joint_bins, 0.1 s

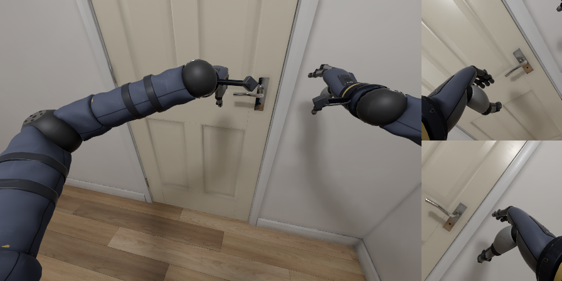R joints 103 47 -94 96 -157 38 -103, 729 -175 1089, 73 15 -67, 65 14 75, 96, tips 15 -12 123, 21 106 124, 4 107 125, -12 107 122, -28 104 102. L joints 95 34 -76 101 33 -76 67, 674 108 1080, 56 0 -83, -83 0 -56, 52, tips 15 -14 125, 21 -80 126, 4 -81 125, -12 -81 122, -28 -83 109. Torso joints 563. Camera 135 19 1291, 79 18 -59, 23 -97 0

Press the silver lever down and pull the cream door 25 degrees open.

128 132 128 129 129 126 126 255 128 128 128 128 128 128 128 128 128 128 128 128 128 128 128 124 119 126 115 112 138 132 139 128 128 128 128 128 128 128 128 128 128 128 128 128 128 128 128
